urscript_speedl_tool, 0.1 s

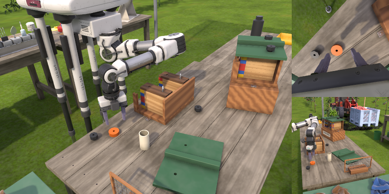R -163 602 784, 0 100 0, 92 0 39, 65. Base. Camera 672, -3 53 85, 100 5 0

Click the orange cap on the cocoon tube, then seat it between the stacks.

speedl(in_tool([-0.014, -0.035, 0.035, 0.02, -0.01, 0.09]), a=5)
rq_move(104)
set_base([0.000, 0.000, 0.00])
